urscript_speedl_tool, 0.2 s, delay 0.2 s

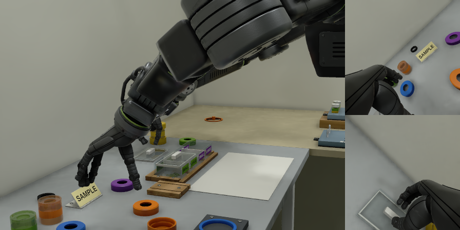R -74 341 1318, 0 100 0, -93 0 37, 22, tips 12 22 104, 20 56 105, 6 56 105, -8 33 55, -18 33 50. L -116 285 813, 0 100 0, 92 0 -39, 81, tips 13 10 103, 18 -89 104, 3 -90 105, -11 -90 102, -24 -88 86. Camera 385, -1 20 98, 100 3 0

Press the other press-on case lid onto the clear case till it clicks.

speedl(in_tool([0.001, -0.002, 0.020, 0.00, 0.00, 0.00]), a=5) # right
rq_move(185) # right
set_thumb([0.000, 0.000, 0.000]) # right
set_index([0.000, 0.000, 0.000]) # right
set_middle([0.000, 0.000, 0.000]) # right
set_ring([0.000, 0.000, 0.000]) # right
set_little([0.000, 0.000, 0.000]) # right
speedl(in_tool([0.000, 0.000, 0.000, 0.00, 0.00, 0.00]), a=5) # left
rq_move(0) # left
set_thumb([0.000, 0.000, 0.000]) # left
set_index([0.000, 0.000, 0.000]) # left
set_middle([0.000, 0.000, 0.000]) # left
set_ring([0.000, 0.000, 0.000]) # left
set_little([0.000, 0.000, 0.000]) # left
